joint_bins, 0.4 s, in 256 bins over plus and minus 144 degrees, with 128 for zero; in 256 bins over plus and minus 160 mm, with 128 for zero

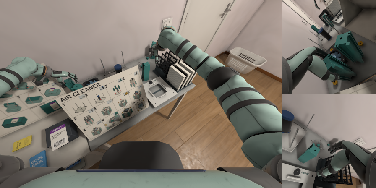R joints 74 28 -48 62 72 -80 53, 663 -87 226, 0 0 -100, 97 23 0, 68, tips 13 -1 105, 18 80 105, 3 79 106. L joints 48 72 -52 60 142 -70 -49, 525 464 136, 0 0 -100, -63 78 0, 56, tips 13 -5 104, 18 -73 106, 3 -74 105. Torso joints 307. Base. Head 0 52. Camera 102 2 621, 57 0 -82, 0 -100 0

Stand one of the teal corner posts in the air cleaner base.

128 128 128 128 128 128 128 216 128 128 128 128 128 128 128 128 128 128 128 128 128 128 128 128 129 128 123 128 128 132 128 128 134 128 128 128 128 128 128 128
